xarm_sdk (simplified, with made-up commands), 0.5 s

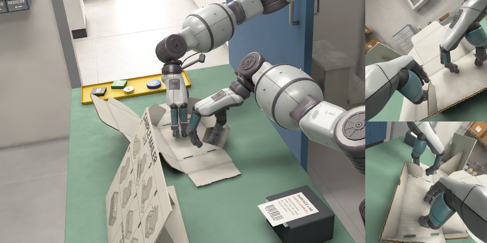R 677 -284 883, 1 0 -100, 26 96 1, 50, tips 22 23 153, 30 93 155, 6 93 155. L 638 -136 914, 23 3 -97, -97 -11 -23, 24, tips 21 -36 153, 30 -81 155, 6 -81 154. Base. Camera 901 1039 1675, -15 -85 -50, -97 22 -9
right.set_servo_cartesian([677.1, -283.9, 883.2, 179.6, 0.3, 164.7])
right.set_gripper_position(355)
right.move_thumb(21.8, 22.7, 153.1)
right.move_index(30.1, 92.7, 154.6)
right.move_middle(5.6, 93.0, 154.7)
left.set_servo_cartesian([637.9, -136.4, 913.7, -166.6, -0.1, -83.3])
left.set_gripper_position(172)
left.move_thumb(20.7, -36.2, 152.9)
left.move_index(29.7, -80.6, 154.7)
left.move_middle(6.2, -80.7, 154.1)
base.move(0.0, 0.0, 0.0)

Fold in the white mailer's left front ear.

right.set_servo_cartesian([675.9, -284.8, 867.1, 178.2, 0.1, 164.9])
right.move_thumb(19.8, 22.6, 154.0)
right.move_index(30.2, 93.0, 154.6)
right.move_middle(5.6, 93.5, 154.7)
left.set_servo_cartesian([619.3, -178.9, 903.2, -176.0, 0.2, -83.2])
left.set_gripper_position(175)
left.move_thumb(21.9, -35.8, 152.9)
left.move_index(29.7, -80.9, 154.3)
left.move_middle(6.2, -81.0, 154.0)
base.move(-0.1, 0.0, 0.0)
